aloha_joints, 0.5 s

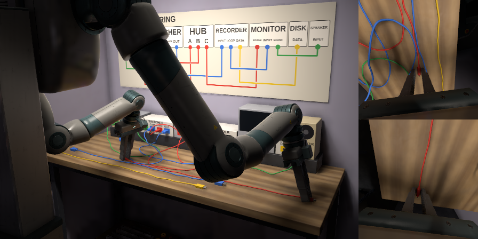R joints 4 29 17 90 11 -99 78, 439 -630 15, -3 -27 -96, 99 -10 -1, 19. L joints 13 -7 -24 95 -19 -112 97, 512 108 17, 6 28 -96, -98 19 -1, 20. Torso joints 923. Base. Camera -599 -724 515, 86 44 -24, 45 -89 -3
[0.231, -0.126, -0.414, 1.653, -0.327, -1.958, 1.694, 0.16, 0.067, 0.511, 0.297, 1.575, 0.195, -1.734, 1.357, 0.15, 0.923, 0.000, 0.000, 0.000]

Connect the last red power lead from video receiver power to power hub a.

[0.219, -0.108, -0.439, 1.675, -0.304, -1.954, 1.635, 0.12, 0.068, 0.510, 0.297, 1.572, 0.196, -1.730, 1.356, 0.15, 0.923, 0.000, 0.000, 0.000]
